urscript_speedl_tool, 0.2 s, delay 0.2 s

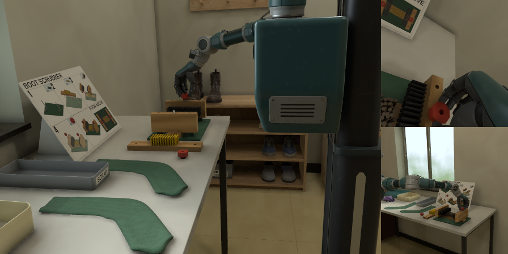R -34 286 1511, 0 100 0, -88 0 47, 28, tips 16 26 124, 21 70 126, 4 67 125, -12 62 121, -27 63 109. Base. Camera 1176, -1 27 96, 100 5 0

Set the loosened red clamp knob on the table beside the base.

speedl(in_tool([-0.003, -0.001, -0.003, 0.01, -0.02, -1.61]), a=5)
rq_move(220)
set_thumb([0.000, 0.000, 0.000])
set_index([0.000, 0.000, 0.000])
set_middle([0.000, 0.000, 0.000])
set_ring([0.000, 0.000, 0.000])
set_little([0.000, 0.000, 0.000])
set_base([0.000, 0.000, 0.00])
